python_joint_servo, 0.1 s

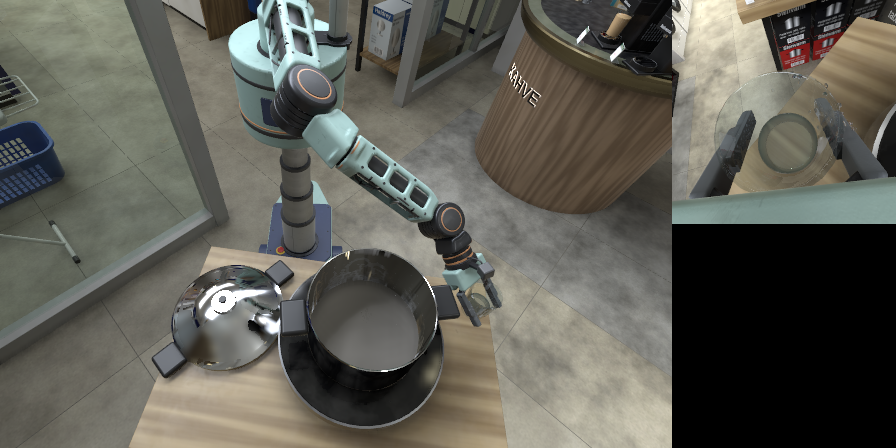R joints -4 100 64 64 25 -29 85, 726 476 100, 65 49 -57, 60 -80 0, 63. Torso joints 478. Camera 1029 104 815, -60 5 -80, 1 100 5
arm.servo_j([-0.075, 1.746, 1.110, 1.111, 0.429, -0.499, 1.488])
arm.gripper.move(0.063)
torso.move(0.478)

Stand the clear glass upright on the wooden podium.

arm.servo_j([-0.113, 1.842, 1.118, 0.990, 0.340, -0.441, 1.509])
arm.gripper.move(0.053)
